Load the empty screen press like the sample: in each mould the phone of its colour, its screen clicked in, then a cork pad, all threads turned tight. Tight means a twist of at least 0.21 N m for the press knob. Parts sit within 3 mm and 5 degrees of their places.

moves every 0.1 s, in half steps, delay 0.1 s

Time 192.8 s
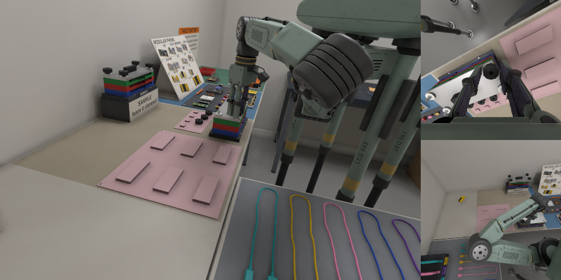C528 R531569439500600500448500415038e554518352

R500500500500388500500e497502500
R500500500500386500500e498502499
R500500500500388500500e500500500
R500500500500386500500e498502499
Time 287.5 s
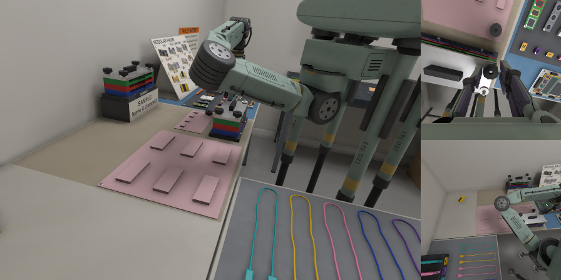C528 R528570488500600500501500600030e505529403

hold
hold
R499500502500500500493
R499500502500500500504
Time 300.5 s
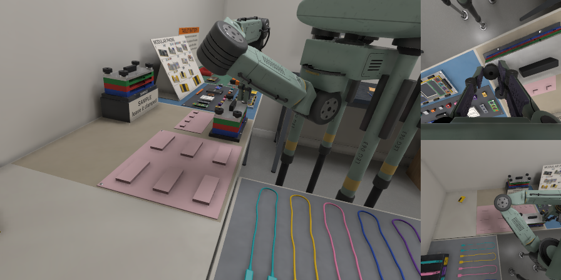C528 R544569483500600500437500422029e510518400

R498504499500592500500
R498504499500612500500e471560522
R498504499500612500500e486534514
R498504499500612500500e497508503
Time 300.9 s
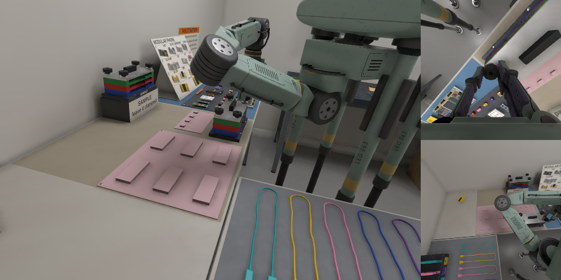C528 R544569483500600500404500472029e505528404

R498504499500614500500e503498500
R497504500500614500500e502500501
R497504500500614500500e499504502
R497504500500614500500e502498501
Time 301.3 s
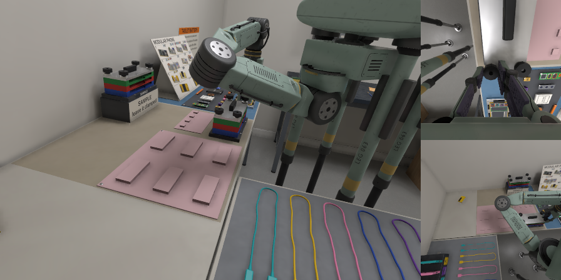C528 R544569483500600500414500551029e505528404

R499504502500614500500e501496498
R499504502500614500500e500500500
R499504502500616500500e499502502
R499504502500614500500e502498501
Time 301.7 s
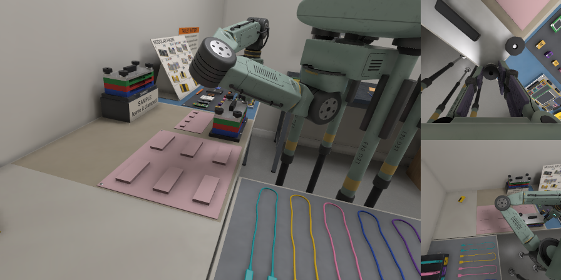C528 R543569483500600500479500598029e505528404

R499504502500614500500e496508505
R499504502500612500500e495512506
R500504503500614500500e499502502
R500504503500614500500e501496498
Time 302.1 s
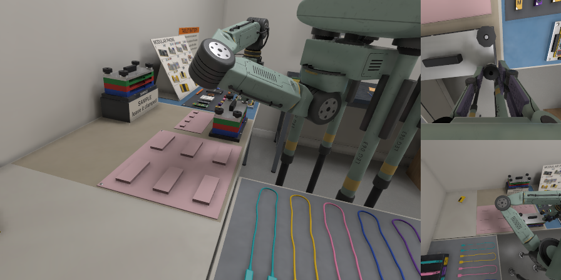C528 R543569484500600500557500582029e504528405

R500504503500614500500e498500499
R500504503500614500500e497504503
R502504501500604500500e491520511
R502504501500568500500
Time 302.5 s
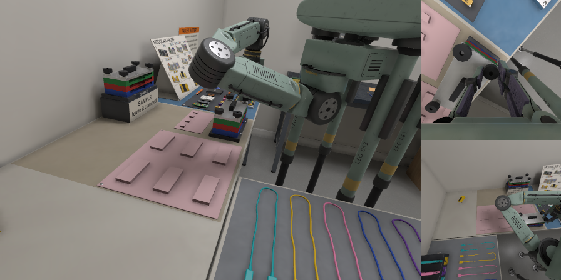C528 R544569484500600500599500515029e504529406

hold
hold
hold
R500504500500458500510
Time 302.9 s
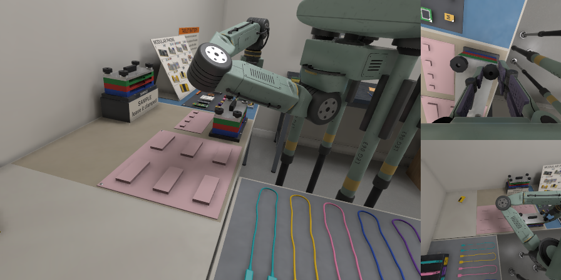C528 R544569484500600500600500495029e503531407

R500502500500412500509e523448473
R500502500500392500500
R500498500502392501500
R500498500502392501500e521464484
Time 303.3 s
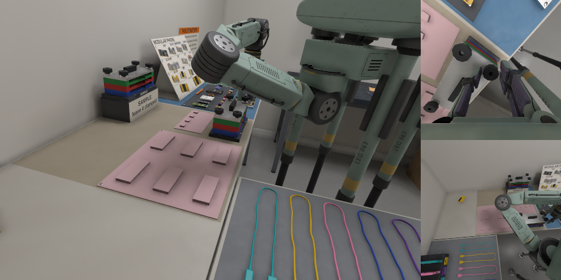C528 R544569484500600500585500553038e509520401

R500498500500390500500e505490494
R500500500501390498500e498504499
R500500500500390500500e500500497
R501500498500390500500e501498498
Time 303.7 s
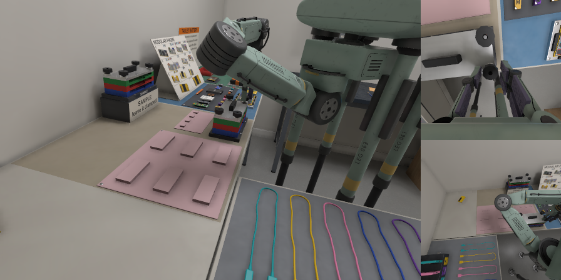C528 R544569484500600500521500598038e509518401

R500498500500390500500e498502499
R500498500500392500500e497504500
R500500500500392500500e500500500
R500500500500392500500e501496498
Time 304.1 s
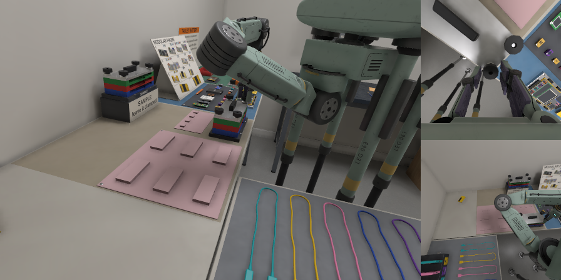C528 R544569484500600500444500583038e509518401

R500500500500390500500e500500500
R500500500500390500500e499504502
R500500500500390500500e500500500
R500500500500390500500e501496498
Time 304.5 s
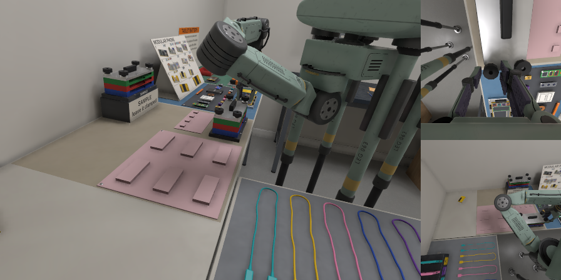C528 R544569484500600500402500518038e510518400

R500500500500392500500e500500500
R500502500500392500500e499504502
R500500500500392500500e500500500
R500500500500388500500e501496498
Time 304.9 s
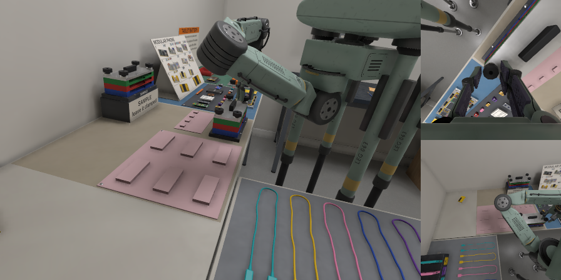C528 R544569484500600500418500442038e510518401

R500500500500388500500e498502499
R500500500500390500500e497504500
R500500500500392500500e500500500
R500500500500390500500e503496497
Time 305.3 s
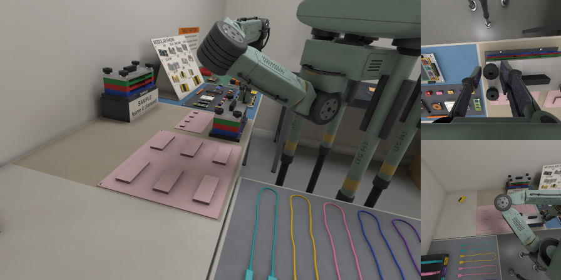C528 R544569484500600500484500401038e510518401

R500500500500388500500e498502499
R500500500500390500500e510484495
R500500500500398500488
R500500500500448500500
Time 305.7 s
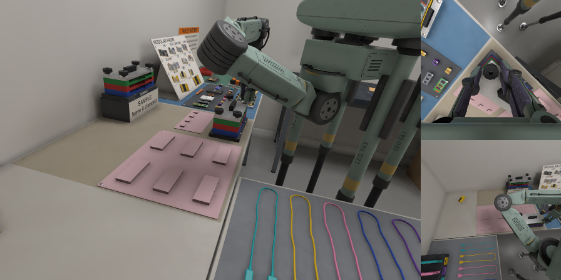C528 R544569484500600500561500421038e512514399

R500500500500506500500
R499500502501558498500
R500500500500592500500
R500500500500608500500
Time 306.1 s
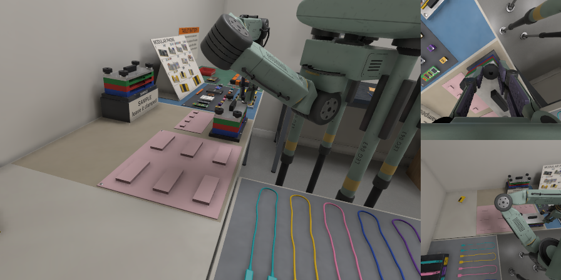C528 R544569484500600500550500413029e509520401

R500500500500608500500e469558524
R500500500501608498500e484534513
R500500500500606500500e495512503
R500500500500608500500e497506500
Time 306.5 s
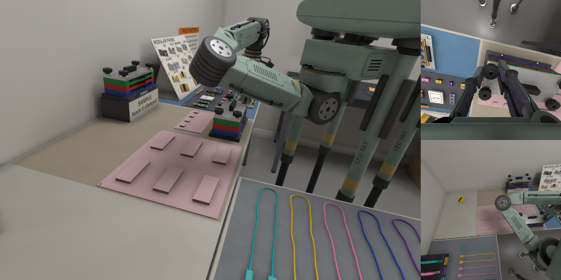C528 R544569483500600500474500403029e505527404

R500500500500608500500e498502499
R500500500500608500500e503494497
R500500500500608500500e504492495
R500500500500608500500e497506503
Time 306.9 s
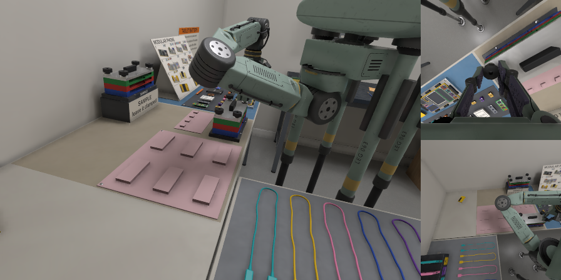C528 R544569483500600500413500450029e505527404

R500500500500608500500e497506503
R500500500500606500500e500500497
R500500500500608500500e501498498
R500500500500608500500e500500500
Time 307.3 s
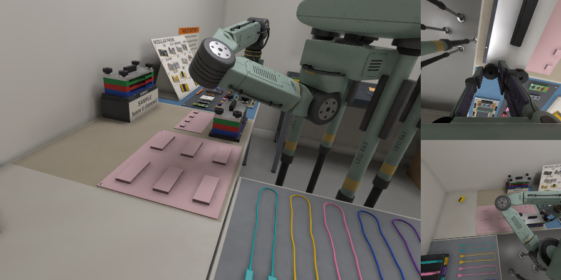C528 R544569483500600500403500525029e505528404

R500500500500610500500e503494497
R500500500500608500500e499504502
R500500500500610500500e497508503
R500500500500608500500e500500500
